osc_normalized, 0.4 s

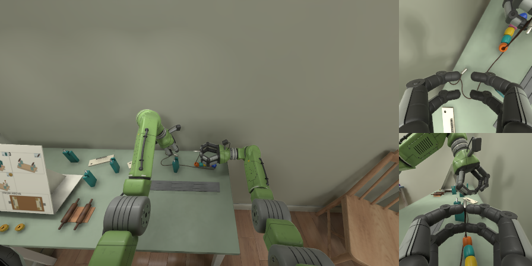R 610 19 102, -1 100 -3, 100 1 0, 1, tips 19 -9 131, 18 8 131, -18 6 130, -18 -6 130. L 650 156 105, 35 -20 -92, -86 -46 -22, 16, tips 18 16 130, 18 -16 131, -18 -16 130, -18 16 130. Base. Camera 119 3 665, 76 2 -66, 3 -100 0

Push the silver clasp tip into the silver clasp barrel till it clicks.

[0.000, 0.002, 0.000, 0.000, 0.000, 0.000, 1.00, 0.000, 0.000, 0.000, 0.000, 0.000, 0.000, 0.000, 0.000, 0.000, 0.000, 0.000, 0.000, 0.085, 0.141, -0.223, -0.337, 0.025, 0.243, 0.75, 0.000, 0.000, 0.000, 0.000, 0.000, 0.000, 0.000, 0.000, 0.000, 0.000, 0.000, 0.000, 0.000, 0.000, 0.000]
